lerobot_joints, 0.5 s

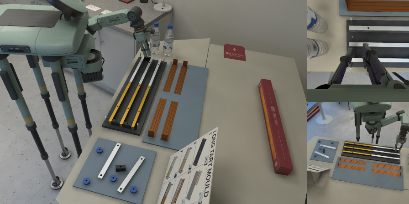R joints -109 98 56 123 65 93 -7, 535 228 95, 33 -9 -94, -25 -97 0, 26. Torso joints 606. Base. Camera 509 -1084 933, 5 72 -69, 100 -1 5
{"j1.pos": -108.6, "j2.pos": 98.5, "j3.pos": 55.8, "j4.pos": 122.8, "j5.pos": 65.2, "j6.pos": 92.9, "j7.pos": -7.3, "grip.pos": 22, "t1.pos": 605.6, "forward.pos": 0.0, "left.pos": 0.0, "turn_left.pos": 0.0}

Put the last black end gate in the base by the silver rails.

{"j1.pos": -103.9, "j2.pos": 107.5, "j3.pos": 48.1, "j4.pos": 136.7, "j5.pos": 57.3, "j6.pos": 85.6, "j7.pos": -32.8, "grip.pos": 22, "t1.pos": 605.7, "forward.pos": 0.0, "left.pos": 0.0, "turn_left.pos": 0.0}
